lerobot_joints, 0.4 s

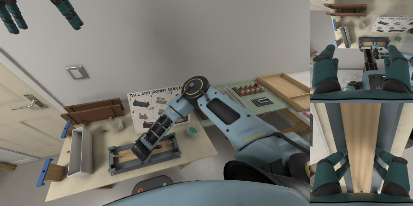R joints 84 2 -130 110 54 -63 -56, 309 1 920, 23 -1 -97, -97 1 -23, 54, tips 19 -35 131, 19 35 131, -19 35 131, -19 -35 131. L joints 144 11 -128 42 -38 115 -65, 498 169 1503, 0 0 -100, 0 -100 0, 112, tips 19 66 131, 19 -66 131, -19 -66 131, -19 66 131. Torso joints 878. Base. Head -13 50. Camera 129 -17 1574, 62 -15 -77, -23 -97 0
{"right_j1.pos": 83.7, "right_j2.pos": 2.4, "right_j3.pos": -130.3, "right_j4.pos": 109.5, "right_j5.pos": 53.5, "right_j6.pos": -62.5, "right_j7.pos": -55.6, "right_grip.pos": 48, "right_thumb_x.pos": 18.6, "right_thumb_y.pos": -35.1, "right_thumb_z.pos": 131.2, "right_index_x.pos": 18.6, "right_index_y.pos": 34.7, "right_index_z.pos": 130.9, "right_middle_x.pos": -18.6, "right_middle_y.pos": 34.9, "right_middle_z.pos": 130.9, "right_ring_x.pos": -18.6, "right_ring_y.pos": -34.6, "right_ring_z.pos": 131.2, "left_j1.pos": 143.8, "left_j2.pos": 10.8, "left_j3.pos": -127.9, "left_j4.pos": 42.4, "left_j5.pos": -38.1, "left_j6.pos": 114.8, "left_j7.pos": -64.9, "left_grip.pos": 100, "left_thumb_x.pos": 18.6, "left_thumb_y.pos": 66.1, "left_thumb_z.pos": 131.0, "left_index_x.pos": 18.6, "left_index_y.pos": -66.1, "left_index_z.pos": 131.0, "left_middle_x.pos": -18.6, "left_middle_y.pos": -66.1, "left_middle_z.pos": 131.0, "left_ring_x.pos": -18.6, "left_ring_y.pos": 66.1, "left_ring_z.pos": 131.0, "t1.pos": 878.3, "forward.pos": 0.0, "left.pos": 0.0, "turn_left.pos": 0.0, "pan.pos": -13.4, "tilt.pos": 50.2}

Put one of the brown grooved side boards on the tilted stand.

{"right_j1.pos": 83.5, "right_j2.pos": 2.4, "right_j3.pos": -130.4, "right_j4.pos": 109.4, "right_j5.pos": 53.4, "right_j6.pos": -62.4, "right_j7.pos": -55.7, "right_grip.pos": 60, "right_thumb_x.pos": 18.5, "right_thumb_y.pos": -43.9, "right_thumb_z.pos": 131.3, "right_index_x.pos": 18.6, "right_index_y.pos": 43.8, "right_index_z.pos": 131.0, "right_middle_x.pos": -18.6, "right_middle_y.pos": 43.8, "right_middle_z.pos": 130.9, "right_ring_x.pos": -18.6, "right_ring_y.pos": -43.7, "right_ring_z.pos": 131.2, "left_j1.pos": 143.7, "left_j2.pos": 10.7, "left_j3.pos": -127.9, "left_j4.pos": 42.2, "left_j5.pos": -38.1, "left_j6.pos": 114.9, "left_j7.pos": -65.0, "left_grip.pos": 100, "left_thumb_x.pos": 18.6, "left_thumb_y.pos": 66.1, "left_thumb_z.pos": 131.0, "left_index_x.pos": 18.6, "left_index_y.pos": -66.1, "left_index_z.pos": 131.0, "left_middle_x.pos": -18.6, "left_middle_y.pos": -66.1, "left_middle_z.pos": 131.0, "left_ring_x.pos": -18.6, "left_ring_y.pos": 66.1, "left_ring_z.pos": 131.0, "t1.pos": 878.1, "forward.pos": 0.1, "left.pos": 0.0, "turn_left.pos": 0.0, "pan.pos": -13.3, "tilt.pos": 50.1}
